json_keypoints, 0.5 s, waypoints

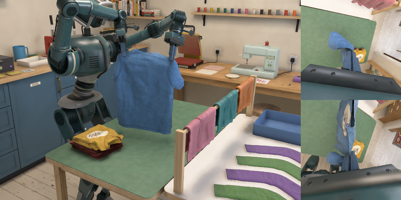R 325 -46 1221, 31 -27 -91, 50 -76 40, 3. L 576 16 1221, 4 -35 -94, -13 -93 34, 2. Base. Camera 1316 -1307 1534, -52 79 -33, 84 55 0
{"right": {"points": [287.8, -13.0, 1330.3, 319.6, -37.2, 1216.6, 330.9, -54.4, 1225.7]}, "left": {"points": [571.0, 58.1, 1333.8, 574.8, 6.0, 1225.2, 577.7, 26.8, 1217.6]}, "base": [0.0, 0.0, 0.000]}

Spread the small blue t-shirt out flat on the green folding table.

{"right": {"points": [277.3, 5.7, 1315.3, 305.3, -24.3, 1202.1, 313.5, -41.1, 1210.4]}, "left": {"points": [565.0, 30.5, 1319.2, 564.3, -20.1, 1209.9, 570.8, -2.0, 1203.4]}, "base": [0.0, -0.2, 0.000]}
